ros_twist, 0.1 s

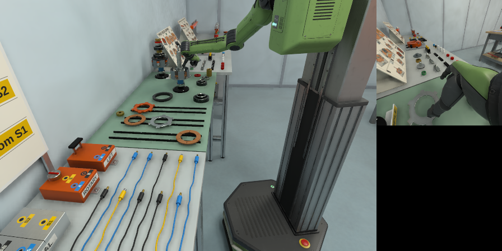R 362 -735 881, 28 -49 -82, -83 -55 5, 58, tips 15 -3 125, 15 97 125, 6 44 74, -10 40 66. Base. Camera 493 761 1303, -6 -86 -51, -99 10 -4

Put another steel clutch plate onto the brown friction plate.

twist: {linear: {x: -0.005, y: 0.009, z: -0.057}, angular: {x: 0.00, y: 0.00, z: 0.00}}
gripper: {position: 0.058}
thumb: {thumb_x: 0.000, thumb_y: 0.000, thumb_z: 0.000}
index: {index_x: 0.000, index_y: 0.000, index_z: 0.000}
middle: {middle_x: 0.000, middle_y: 0.000, middle_z: 0.000}
ring: {ring_x: 0.000, ring_y: 0.000, ring_z: 0.000}
cmd_vel: {linear: {x: 0.000, y: 0.000}, angular: {z: 0.00}}
